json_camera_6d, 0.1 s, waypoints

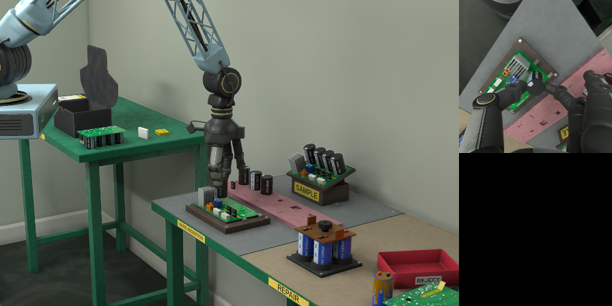R -22 70 2141, -1 96 27, 30 -26 92, 31, tips 0 -28 175, 30 100 175, 0 26 178, -30 102 174. Base. Camera 748, 0 -96 -27
{"arm": {"position": [-0.022, 0.070, 2.141], "rotation": [-0.952, -0.088, 0.292, 0.305, -0.257, 0.917], "gripper": 0.031, "thumb": [0.000, -0.028, 0.175], "index": [0.030, 0.100, 0.175], "middle": [0.000, 0.026, 0.178], "ring": [-0.030, 0.102, 0.174]}, "base": [0.000, 0.000, 0.000]}

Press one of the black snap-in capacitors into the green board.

{"arm": {"position": [-0.021, 0.069, 2.141], "rotation": [-0.949, -0.094, 0.302, 0.316, -0.255, 0.914], "gripper": 0.017, "thumb": [0.000, -0.017, 0.172], "index": [0.030, 0.099, 0.175], "middle": [0.000, 0.009, 0.172], "ring": [-0.030, 0.109, 0.169]}, "base": [0.000, 0.000, 0.001]}
